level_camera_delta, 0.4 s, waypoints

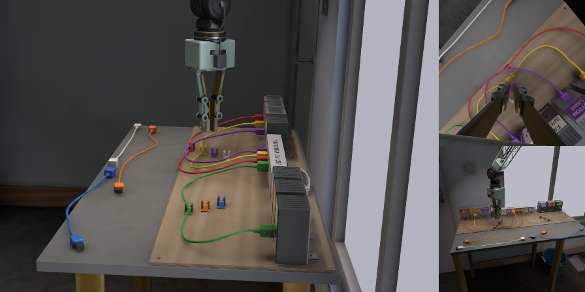R -17 434 1794, 1 100 0, 83 -1 56, 12. Base. Camera 1330, 1 27 96, 100 -3 0

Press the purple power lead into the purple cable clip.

R438524455500555502501 B500500500
